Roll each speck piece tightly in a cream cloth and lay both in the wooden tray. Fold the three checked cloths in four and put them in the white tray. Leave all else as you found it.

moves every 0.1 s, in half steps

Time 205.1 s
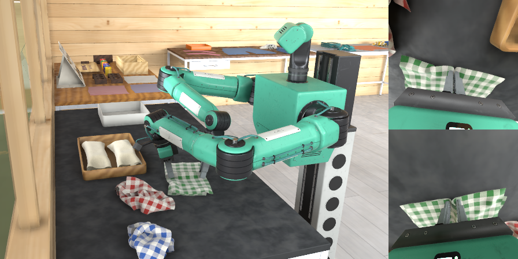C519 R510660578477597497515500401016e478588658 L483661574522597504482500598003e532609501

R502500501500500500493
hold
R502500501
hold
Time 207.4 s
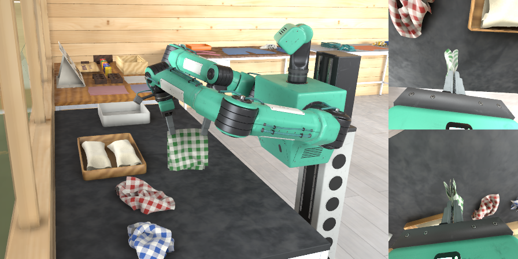C519 R511621583476597496515500401004e483566668 L484621579522597504481500598003e532579507

R501436519 L502434522e504438530
R500454516 L501452514
R500470512 L501470510
R500486504 L502486505
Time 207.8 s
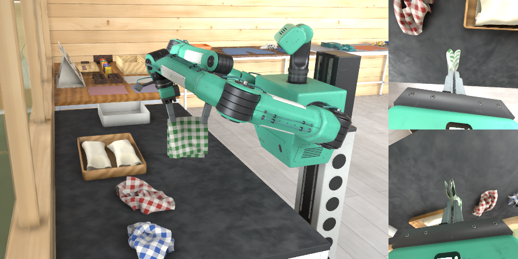C519 R511610586476597496515500401004e485562672 L484610582522597504481500598003e533570511

L502494501
hold
hold
hold
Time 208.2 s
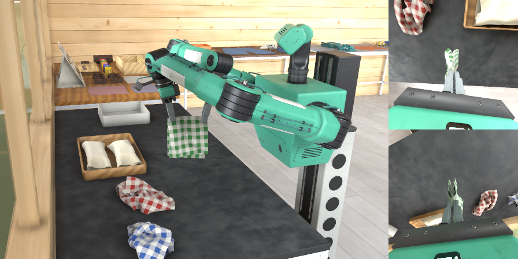C519 R511610586476597496515500401004e485562672 L484610582522597504481500598003e533570511

hold
hold
hold
hold
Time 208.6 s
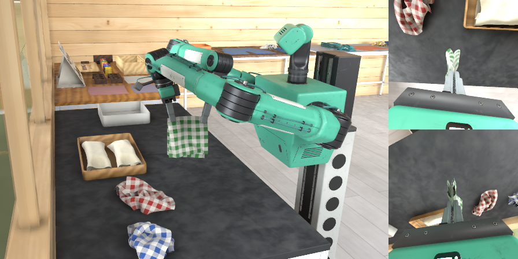C519 R511610586476597496515500401004e485562672 L484610582522597504481500598003e533570511

hold
hold
hold
hold
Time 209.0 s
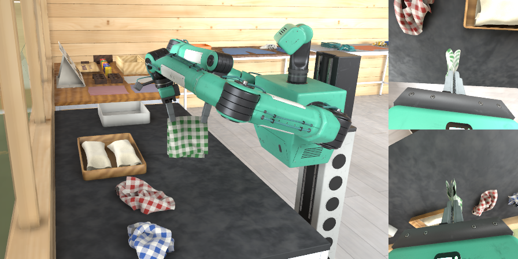C519 R511610586476597496515500401004e485562672 L484610582522597504481500598003e533570511

hold
hold
B500496499
B501489498
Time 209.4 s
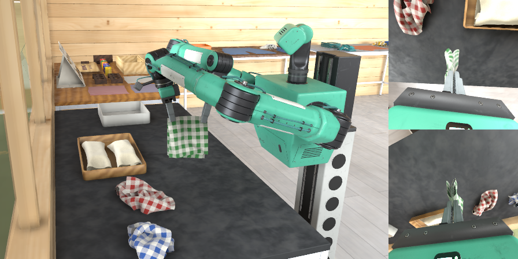C519 R511610587476597497515500401004e485562672 L483610583522597505482499598003e533570512

R503498504 L503498504498500499500 B503481496
B504472494
L499500506 B504464492
B504457491
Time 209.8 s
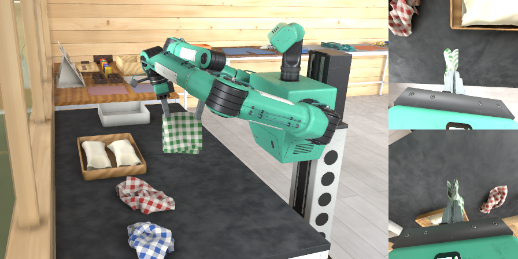C519 R505610600476597497513500401004e481562684 L477610597522597504483500599003e526570523

B505451489
B506444488
B507439487
B507435485
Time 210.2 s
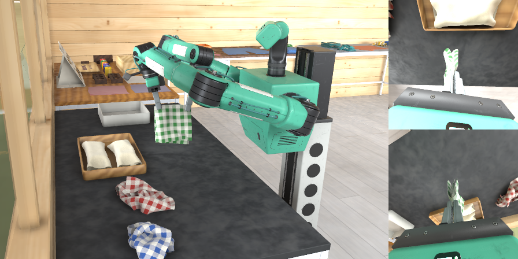C519 R494610625476597498510500400004e474562709 L467610623522597503487500599003e514570546

B507432484
B508429484
B508427484
B508426484
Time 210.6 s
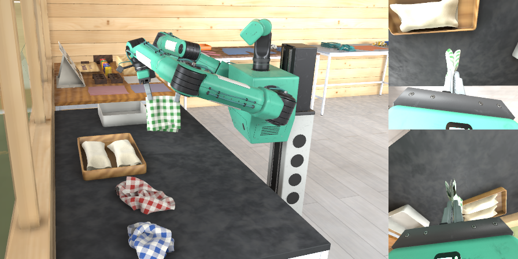C519 R482610658476597499505500400004e466562742 L455610657523597502492500600003e498570578

B508426483
B508427484
B507429484
B507432485
